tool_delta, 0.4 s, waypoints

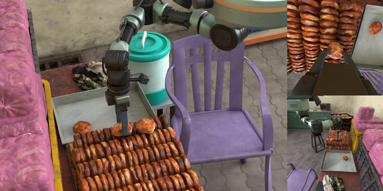R -105 965 1158, 0 100 0, -31 0 95, 54. Camera 1886, -2 59 81, 100 4 0

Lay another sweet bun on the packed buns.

R500501516500500500499
